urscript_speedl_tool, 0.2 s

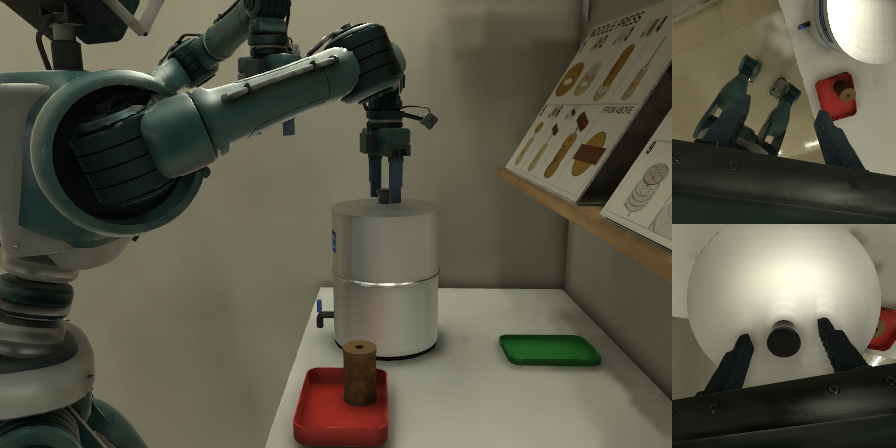R 88 159 1047, 0 100 0, 36 0 -93, 70. L -113 33 1004, 0 100 1, 79 1 -61, 69. Base. Camera 448, 0 20 98, 100 2 0

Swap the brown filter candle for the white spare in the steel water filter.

speedl(in_tool([0.000, 0.000, -0.120, 0.00, 0.00, 0.00]), a=5) # right
rq_move(70) # right
speedl(in_tool([-0.091, -0.104, 0.001, 0.00, 0.00, 0.00]), a=5) # left
rq_move(94) # left
set_base([0.000, 0.000, 0.00])
